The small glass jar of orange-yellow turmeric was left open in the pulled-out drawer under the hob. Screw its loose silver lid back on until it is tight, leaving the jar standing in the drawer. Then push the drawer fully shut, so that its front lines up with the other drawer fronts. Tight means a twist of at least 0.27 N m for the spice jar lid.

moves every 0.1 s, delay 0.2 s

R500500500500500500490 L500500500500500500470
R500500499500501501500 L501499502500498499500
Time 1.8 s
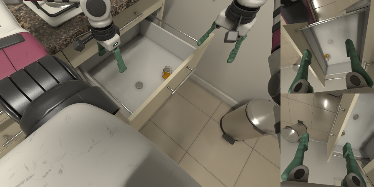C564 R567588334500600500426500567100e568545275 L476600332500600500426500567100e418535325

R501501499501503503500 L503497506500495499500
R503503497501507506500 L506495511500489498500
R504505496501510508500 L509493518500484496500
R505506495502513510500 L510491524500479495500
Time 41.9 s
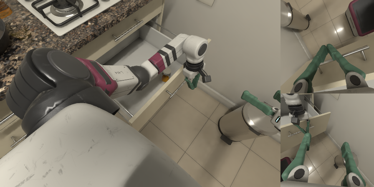C564 R599596297499552585600500501090e591603204 L565643328525594478421507439000e500598313

L485509510501496499500
L482503515503498499500
L480502518505498500500
L478502522509497501500
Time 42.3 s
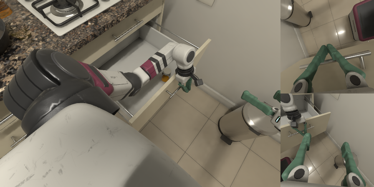C564 R599596297499552585600500501090e591603204 L560649329530593480429508430000e493604310

L471503530512497502500
L467504534513497501500
L464504537515496501500
L464504536515495501500
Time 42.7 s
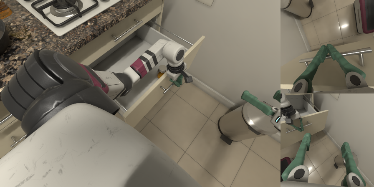C564 R599596298499552586600501501090e590603204 L550649339530595494432517429000e484606312

L465504535515496501500
L465503535515496501500
L465502535515496500500
L465502535515496500500
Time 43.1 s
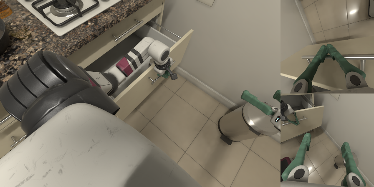C564 R599596298499552586600500501090e590603204 L535650353529594517436533431000e470607312

L465501535514496500500
L465500535514496500500
L465500535515496499500
L466500534515496499500
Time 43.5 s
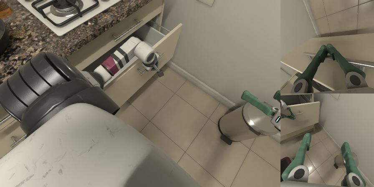C564 R599596297499552585600500501090e590603204 L521651367528588538440547435000e457606312

L466499533514497499500
L467499531513497499500
L470499529512497499500
L475498524511498499500
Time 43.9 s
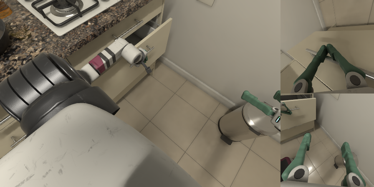C564 R599596297499552585600500501090e590603203 L507652381528578557444561444000e446603312

L480498519509498499500
L486498513506498499500
L491498508504499500500
L494498504
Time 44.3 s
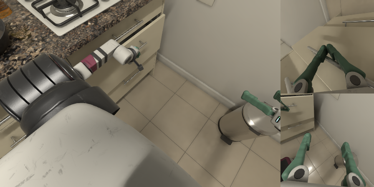C564 R599596297499552585600500501090e590603203 L497652390527569567447569451000e440601312

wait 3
L498498501
L497498502
L495498503
L494498504
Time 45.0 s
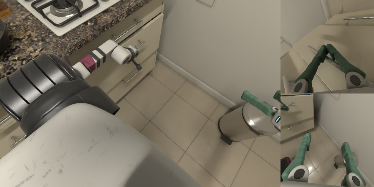C564 R599596297499552585600500501090e590603203 L496652392527567569447570452000e439600312

L494498504
L495497504
L496497504
L496497503
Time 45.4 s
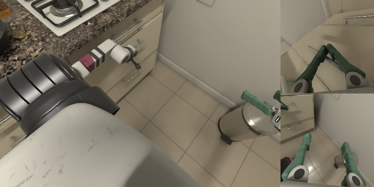C564 R599596297499552585600500501090e590603203 L494652393527567569447570452000e439600313

L497497503
L497498502
R500500499 L497499502
L497499502
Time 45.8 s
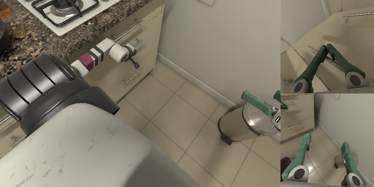C564 R599596297499552585600500501090e591603203 L493652394527567569447570452000e439599313

L496499504
L494499505
R499499500 L494499505
hold
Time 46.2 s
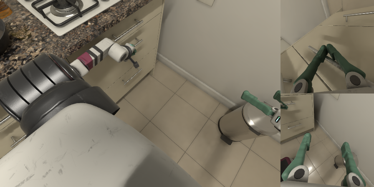C564 R599596297499552585600500501090e590603204 L492652395527567569447570452000e438598314

hold
hold
L498498500
L502498497501499500540
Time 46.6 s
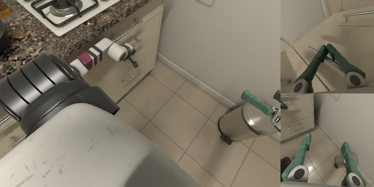C564 R599596297499552585600501501090e590603203 L491652395527567569447570452000e438598314

L510498489500499500540
L517498480498500500540
L522497475495501501540
L524495472493502501540
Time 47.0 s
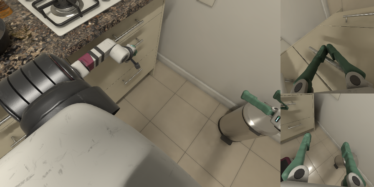C564 R599596297499552585600500501090e591603204 L495652392526567569447570452000e439599313

L524492471492502501540
L523492470492502501540
L522491470492502501540
L520492472492502501540
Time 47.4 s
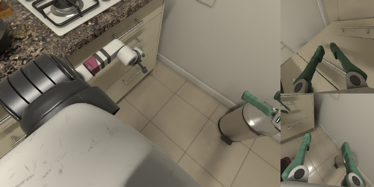C564 R599596297499552585600500501090e591603203 L505649380527574561445564447023e441602310

L515494479493501501540
L509496487495501501535
R499500501
L501500498
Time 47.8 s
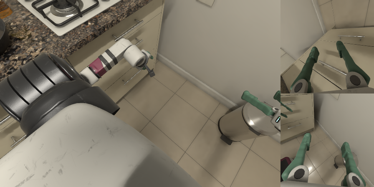C564 R599596297499552585600500501090e591603203 L512646370527580553443558441058e445605309

hold
L500500500
hold
hold
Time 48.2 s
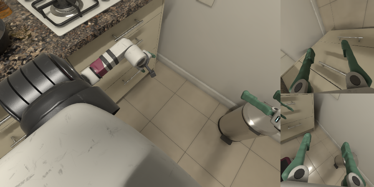C564 R599596297499552585600500501090e590603204 L513646369527581552443557441080e446605309

hold
hold
hold
hold
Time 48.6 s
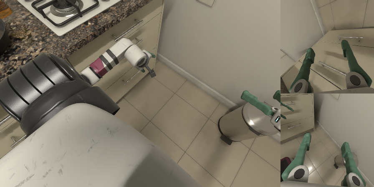C564 R599596297499552585600500501090e590603204 L513646369527581552443557441080e446605309

hold
hold
hold
hold
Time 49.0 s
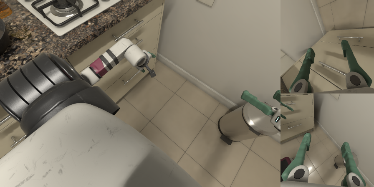C564 R599596297499552585600500501090e590603204 L513646369527581552443557441080e446605309

done
